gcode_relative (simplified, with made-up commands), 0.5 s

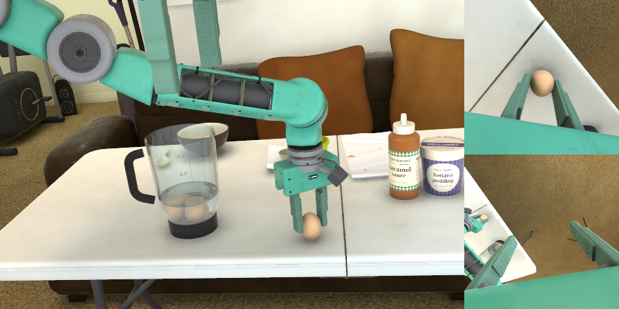R 470 76 427, 0 0 -100, 0 -100 0, 104. L 487 484 24, 0 0 -100, -77 -64 0, 40. Base. Camera 698 -428 530, -34 88 -34, 94 32 -11

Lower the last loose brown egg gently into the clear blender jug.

T2 G91 G1 X-15.1 Y4.1 Z80.9 A1.9 B1.6 C-9.0 S37.9
